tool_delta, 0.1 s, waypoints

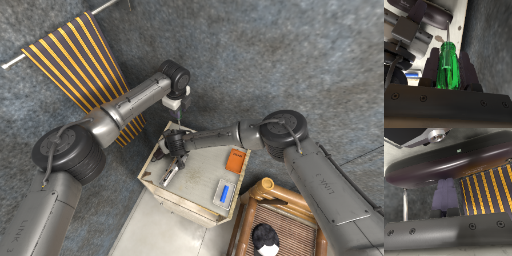R -104 714 352, -33 82 47, -82 0 -58, 0. L -52 568 402, 0 100 -1, 53 1 85, 28. Base. Head -10 60. Camera 767, 0 87 50, 100 0 0

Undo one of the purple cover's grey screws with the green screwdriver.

R503500503500500500501 L499500505500500443472 B500500500
